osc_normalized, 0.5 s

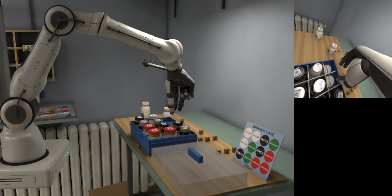R 656 211 139, -3 0 -100, 47 88 -1, 43, tips 21 34 177, 34 99 178, 9 99 178, -14 57 94, -30 56 84. Base. Camera 492 -1003 446, 3 98 -21, 100 -3 -1

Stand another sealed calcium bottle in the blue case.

[-0.060, 0.758, -0.001, 0.004, -0.014, -0.001, 0.36, 0.000, 0.000, 0.000, 0.000, 0.000, 0.000, 0.000, 0.000, 0.000, 0.000, 0.000, 0.000, 0.000, 0.000, 0.000, 0.000, 0.000, 0.000]
